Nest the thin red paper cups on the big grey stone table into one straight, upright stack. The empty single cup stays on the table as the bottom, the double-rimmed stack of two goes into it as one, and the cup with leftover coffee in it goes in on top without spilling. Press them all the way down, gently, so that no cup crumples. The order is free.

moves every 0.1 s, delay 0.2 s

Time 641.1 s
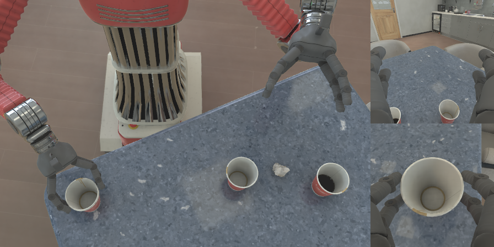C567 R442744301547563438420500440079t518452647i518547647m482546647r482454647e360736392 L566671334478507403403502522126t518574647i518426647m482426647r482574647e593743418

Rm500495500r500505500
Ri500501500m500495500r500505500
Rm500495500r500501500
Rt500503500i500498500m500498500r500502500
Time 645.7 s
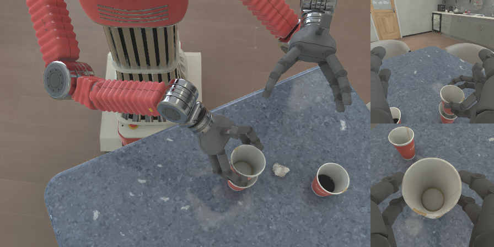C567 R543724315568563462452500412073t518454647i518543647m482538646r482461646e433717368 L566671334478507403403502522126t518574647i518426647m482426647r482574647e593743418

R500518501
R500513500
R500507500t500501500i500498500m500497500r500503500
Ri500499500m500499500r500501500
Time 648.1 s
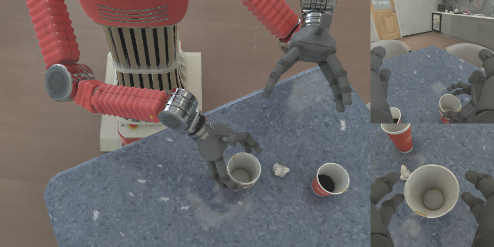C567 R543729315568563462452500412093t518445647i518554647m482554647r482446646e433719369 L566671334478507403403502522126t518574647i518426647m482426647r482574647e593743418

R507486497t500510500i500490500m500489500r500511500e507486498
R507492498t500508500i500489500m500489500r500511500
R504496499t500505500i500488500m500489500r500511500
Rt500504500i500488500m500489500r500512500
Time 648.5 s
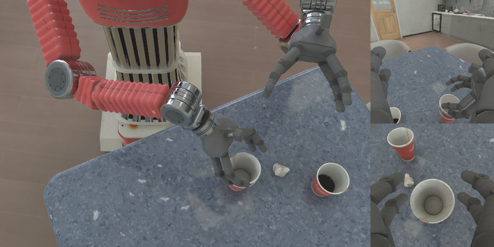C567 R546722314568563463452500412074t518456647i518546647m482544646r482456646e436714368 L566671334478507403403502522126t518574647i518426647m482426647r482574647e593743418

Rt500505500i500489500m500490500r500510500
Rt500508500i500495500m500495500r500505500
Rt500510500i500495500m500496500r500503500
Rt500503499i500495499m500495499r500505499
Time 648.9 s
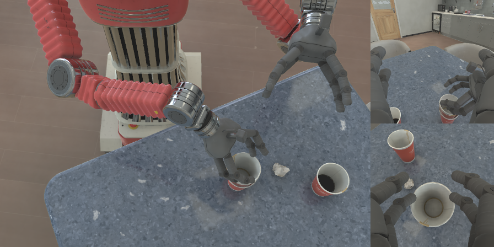C567 R546722313568563462452500412052t518463647i518532647m482531647r482469646e437714368 L566671334478507403403502522126t518574647i518426647m482426647r482574647e593743418

R500500501t500501500i500499500m500499500r500501500
R501502501t500502500i500499500m500499500
R501505500i500496500m500497500r500503500
R500506500t500501500i500501500m500500501r500500501
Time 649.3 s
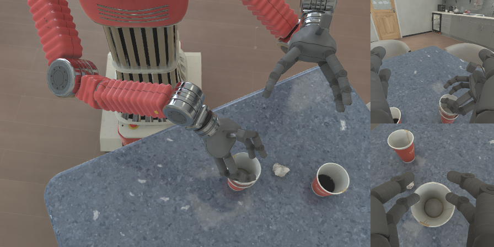C567 R546723313568563462452500412045t518468646i518529647m482529646r482471646e437714368 L566671334478507403403502522126t518574647i518426647m482426647r482574647e593743418

R500507501t500501500i500501500m500501500r500499500
R500508501t500501500
R500509501r500499500
R500509501
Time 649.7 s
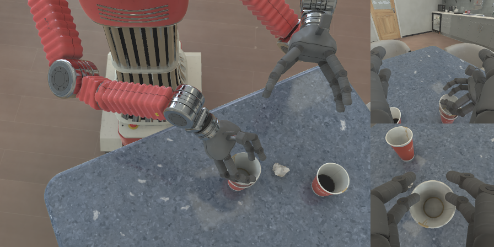C567 R547726313568563462452500412043t518470647i518529647m482528647r482471647e437716369 L566671334478507403403502522126t518574647i518426647m482426647r482574647e593743418

R500509501
R500512501
R499512500
R499513500m500501501
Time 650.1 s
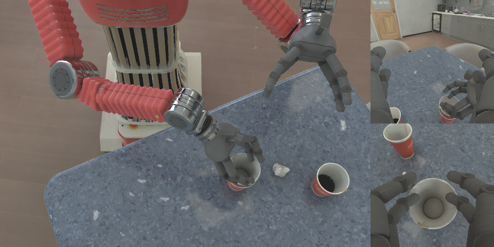C567 R547730314568563462452500412042t518471647i518529647m482528646r482472646e436718370 L566671334478507403403502522126t518574647i518426647m482426647r482574647e593743418

R500511500
R500508500r500498500
hold
Rm500502500
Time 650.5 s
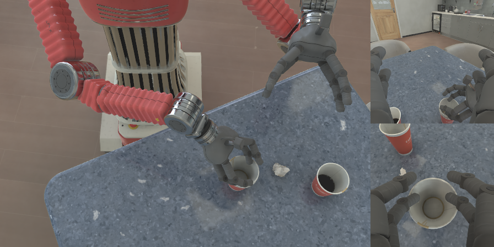C567 R547734313568563462452500412042t518471647i518529647m482528647r482472646e436721371 L566671334478507403403502522126t518574647i518426647m482426647r482574647e593743418

Rm500503501r500497501
Rr500496501
Rm500504501
Rr500495501
R499500500m500505500 L501501500501500500500t500496500i500504500m500504500r500496500
R499495500r500495501 L503503499502499500500t500493500i500508500m500508500r500492500
R496486500m500506500r500495501 L506508498504498500500t500490500i500510500m500510500r500490500
R492476501 L510515496507498499500t500490500i500510500m500510500r500490500
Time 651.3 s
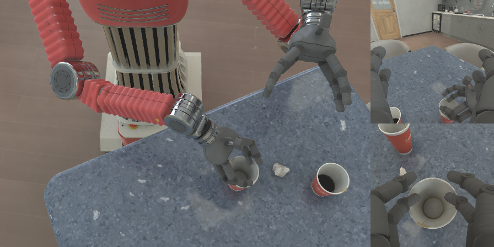C567 R546734313568563462452500412042t518471647i518529647m482527647r482472647e436720370 L567672334478508403403502522126t518571647i518429647m482429647r482571647e593743419

R483471501t500496500i500504500m500503500r500497500e485490491 L514522494510497499500t500491500i500510500m500510500r500490500
R474474501t500493500i500508500m500505500r500495499 L518528492512496499500t500493500i500504500m500504500r500496500
R465479500t500490500i500510500m500507500r500492499 L519531491514495499500t500495500i500504500m500504500r500496500
R458481500t500489500i500511500m500510500r500490500 L521534490515495499500t500502501i500507501m500507501r500493501
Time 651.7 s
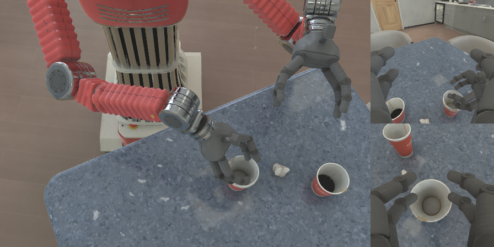C567 R541725314568563462452500412046t518469647i518531647m482533647r482467647e430717367 L572680331482519404402500519101t518559647i518441647m482441647r482559647e595742421

R455483501t500489500i500512500m500511500r500489500 L521534491515495499500t500489502i500527500m500527500r500473500
R452483501t500491500i500510500m500509500r500491500e459501496 L522535490516494499500t500502500i500501500m500501500r500499500
R452483501t500495500i500506500 L522534490516494499500t500499499i500494499m500494499r500506499
R452482501 L522534490516495499500t500503498
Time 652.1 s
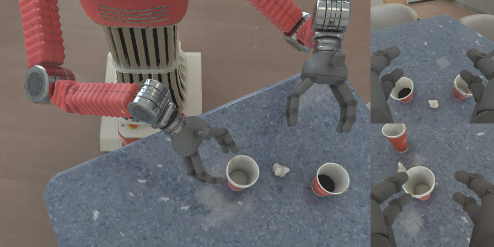C567 R523718314568563462452500413072t518455647i518544647m482544647r482456647e414719365 L581696327489541409401498511080t518552649i518456648m482456648r482544648e598740424

R453483501 L521534490515495499500t500500499
R452483500 L522535489515494499500
R456484500 L521534489515494499500
R464487501 L521533490515495499500
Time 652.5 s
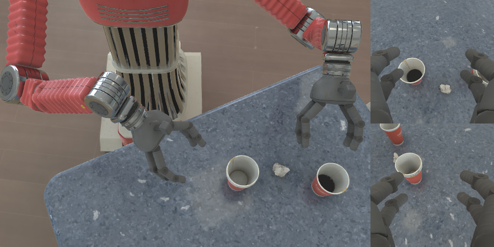C567 R502711314568563462452500413079t518452647i518548647m482547647r482452647e398719366 L591712322496561421400498503093t518555647i518446647m482446647r482554647e601735424

R474490501 L518529491513496500500
R482492501e484496502 L515524493511496500500
R491495501 L511516495507497499500
R497498501 L507509497504498499500
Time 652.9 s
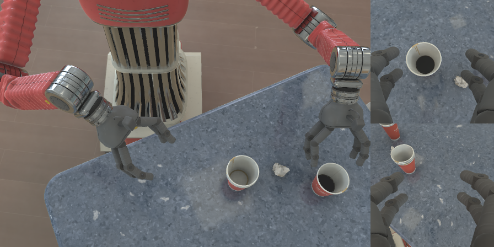C567 R487706314568563462452500412079t518452647i518548647m482547647r482452647e389717367 L600728317502577436400499495094t518555647i518445647m482445647r482555647e602731421

L503505499
L501500500501500500500
L500498501
R500498501
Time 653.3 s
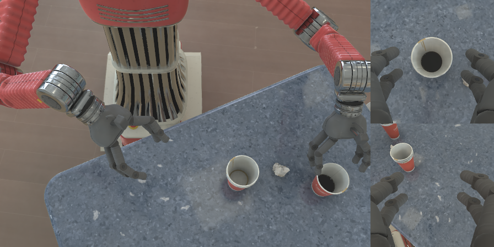C567 R486705314568563462452500412079t518452647i518548647m482547647r482452647e388717367 L602731317504580440400500493094t518555647i518445647m482445647r482555647e602731419

hold
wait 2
L500497501
hold
hold
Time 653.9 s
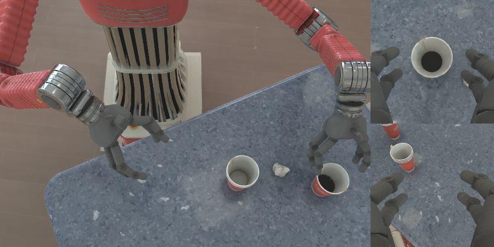C567 R486705314568563462452500412079t518452647i518548647m482547647r482452647e388717367 L602731317504580440400500493094t518555647i518445647m482445647r482555647e602731419

hold
L500502500
L500507498
L500515495
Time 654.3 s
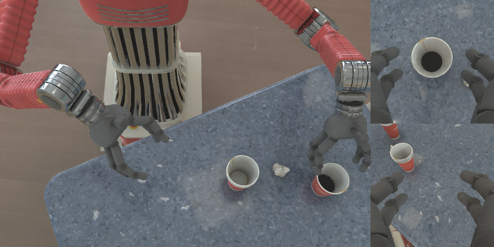C567 R486705314568563462452500412079t518452647i518548647m482547647r482452647e388717367 L602732316504580440400500493094t518555647i518445647m482445647r482555647e602731419

L501520492
L501523491
L501523492t500497500i500501500m500501500r500499500
L500517494t500495500i500503500m500503500r500497500
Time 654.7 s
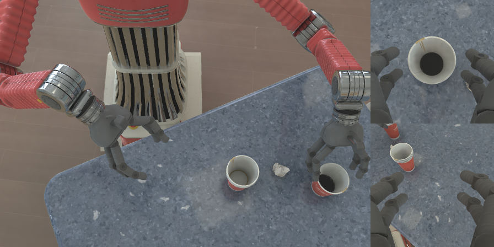C567 R486705314568563462452500412079t518452647i518548647m482547647r482452647e388717367 L602740313504580440400500493094t518555647i518445647m482445647r482555647e600734419

L500509497t500492500i500508500m500508500r500492500
L500503499t500499500i500502500m500502500r500498500
Lt500499500i500504500m500504500r500496500
Lt500503500i500498500m500498500r500502500
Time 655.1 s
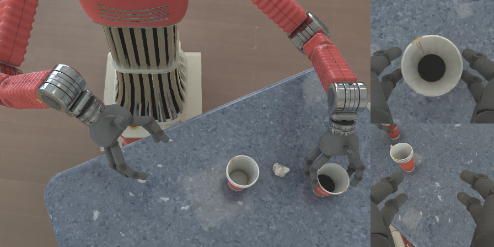C567 R486705314568563462452500412079t518452647i518548647m482547647r482452647e388717367 L602745311504580440400500493082t518549647i518450647m482450647r482550647e599736419

Li500501500m500501500r500499500
Lt500498500i500504500m500504500r500496500
Lt500495500
Lt500495500i500505500m500505500r500495500
Lt500496500i500505500m500505500r500495500
L500499501i500505500m500505500r500495500
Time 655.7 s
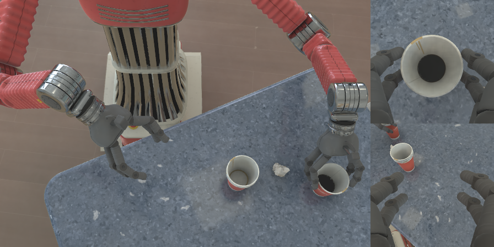C567 R486705314568563462452500412079t518452647i518548647m482547647r482452647e388717367 L602745311504580440400500493077t518547647i518454647m482454647r482546647e599736419

Lt500503500i500499500m500505500r500495500
Li500499500m500505500r500495500
Lm500505500r500495500
Lt500499500m500501500r500499500
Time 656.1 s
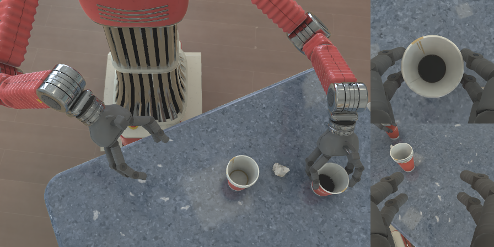C567 R486705314568563462452500412079t518452647i518548647m482547647r482452647e388717367 L602745311504580440400500493078t518548647i518455647m482460647r482541647e599736419

Lt500495500i500506500m500506500r500494500
Lt500494500i500508500m500507499r500493499
Lt500495500i500508500m500508499r500492499
hold
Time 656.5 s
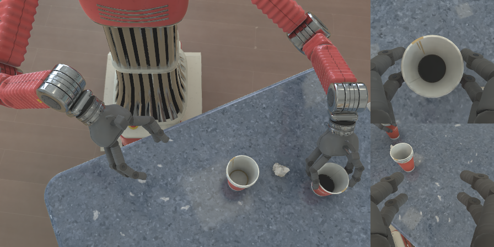C567 R486705314568563462452500412079t518452647i518548647m482547647r482452647e388717367 L602746311504580440400500493073t518545647i518457647m482461647r482540647e599736419

hold
hold
L500496501
L499492501
